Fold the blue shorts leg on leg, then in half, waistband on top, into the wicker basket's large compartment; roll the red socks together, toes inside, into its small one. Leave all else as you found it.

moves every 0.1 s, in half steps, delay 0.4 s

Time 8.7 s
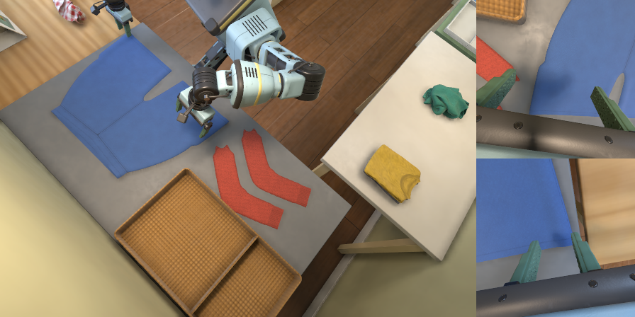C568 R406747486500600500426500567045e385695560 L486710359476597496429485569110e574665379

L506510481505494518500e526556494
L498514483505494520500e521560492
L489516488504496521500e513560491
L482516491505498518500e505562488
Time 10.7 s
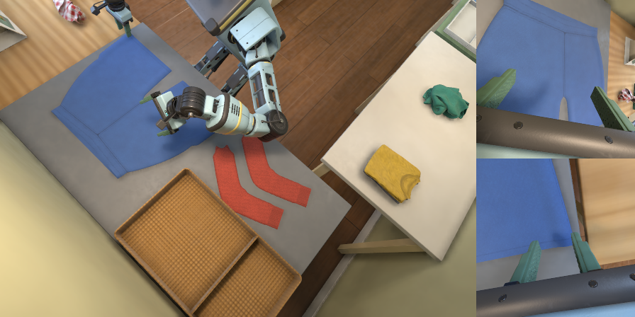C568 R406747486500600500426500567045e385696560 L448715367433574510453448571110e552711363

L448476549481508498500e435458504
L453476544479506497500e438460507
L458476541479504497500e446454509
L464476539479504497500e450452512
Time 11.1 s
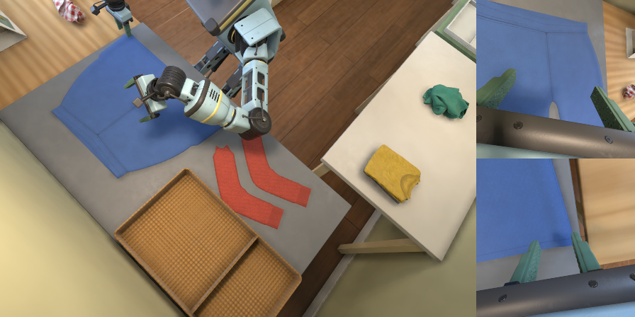C568 R406747486500600500426500567045e385696560 L434711378436576507458458580110e536705362

L469476536479504499500e458454515
L473478531479504499500e463454516
L475476526479502499500e468454516
L479482524481500498500e466464517
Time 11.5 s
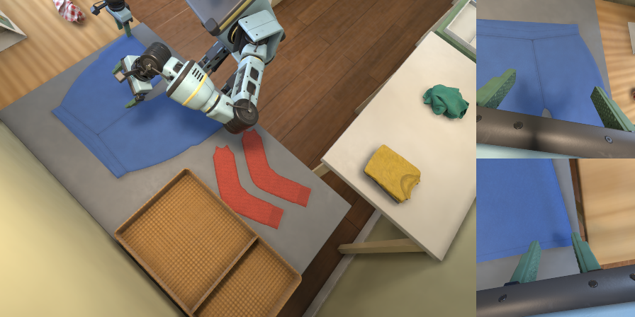C568 R406747486500600500426500567045e385696560 L424706387438578497460472587110e524695364

L481480521483500502500e477462516
L486486516485500501500e483466515
L488482513485500501500e483468515
L490486512487500500500e484478513
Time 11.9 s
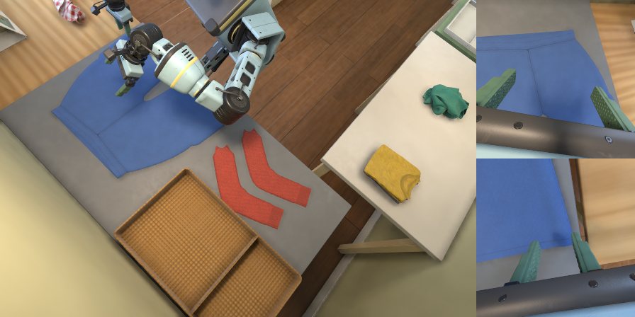C568 R406747486500600500426500567045e385695560 L419701393439578486461486591110e516685367

L492490511491500500500e489482510
L495494507494500501500e493486508
L497494504496500500500e496492504
L498496501e497492504
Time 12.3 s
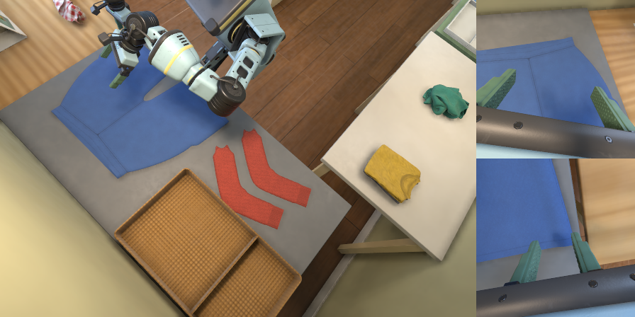C568 R406747486500600500426500567045e385696560 L416698396438575477461497592110e512679370

L498498501e498498501
hold
hold
hold
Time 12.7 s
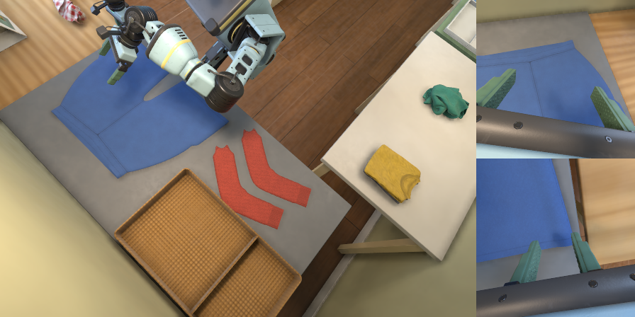C568 R406747486500600500426500567045e385696560 L415697397439575474461500592110e511676371

L466520499500502500491
L431540497499502498483
L419550494501502497500
L423548494501502497491e447516524
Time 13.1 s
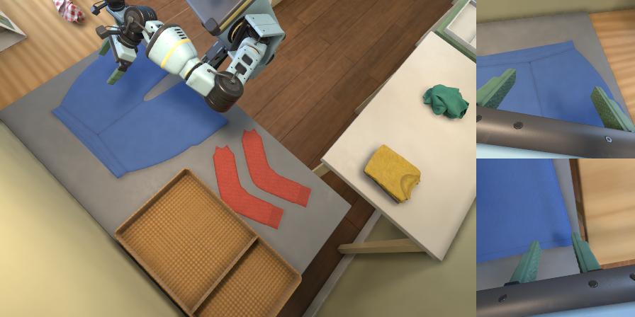C568 R406747486500600500426500567045e385696560 L415697397439575474461500592110e511677371

L428546496501502497500
L431546497501504497492
L433546496
L436546494501502497491
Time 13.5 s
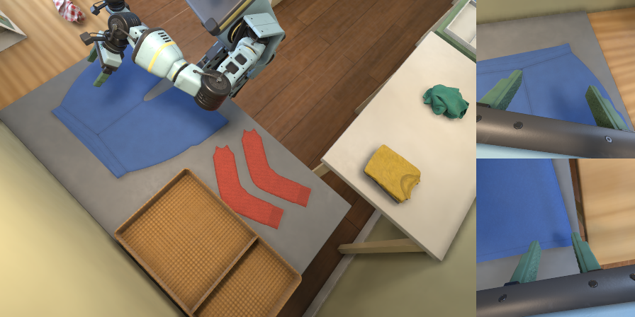C568 R406747486500600500426500567045e385696560 L399706396440576476463500593084e499681376

L440546497501502497500
L443546498502504499492
L446544496502504499500
L451544496501502497491
